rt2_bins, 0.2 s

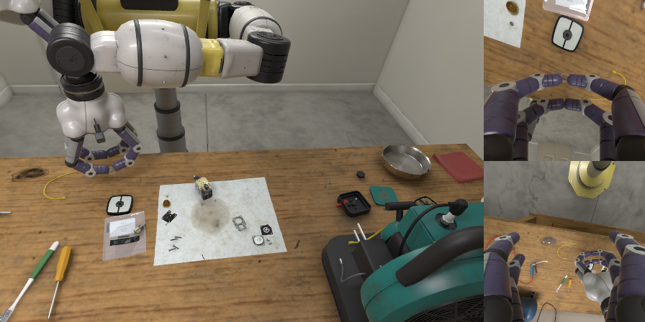R 549 -239 1170, 0 0 -100, -21 98 0, 202, tips 29 -117 235, 29 116 235, -29 116 235, -29 -116 235. L 678 -66 955, -3 -2 -100, 38 -92 0, 9, tips 29 17 210, 29 -17 211, -29 -11 208, -29 11 208. Camera 1317 226 1561, -73 10 -68, 8 100 5

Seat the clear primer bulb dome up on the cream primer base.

0 128 128 128 128 128 128 0 128 128 128 128 128 128 128 128 128 128 128 128 131 153 148 128 128 128 255 128 128 128 128 128 128 128 128 128 128 128 128
